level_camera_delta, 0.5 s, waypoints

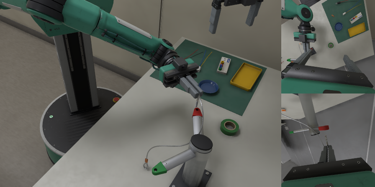R 167 548 565, 44 0 -90, 90 0 44, 5. L 258 401 684, 0 100 0, 93 0 36, 110. Camera 787, 1 70 71, 100 -2 0

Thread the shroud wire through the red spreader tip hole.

R506514501500500500495 L500500500500500500500
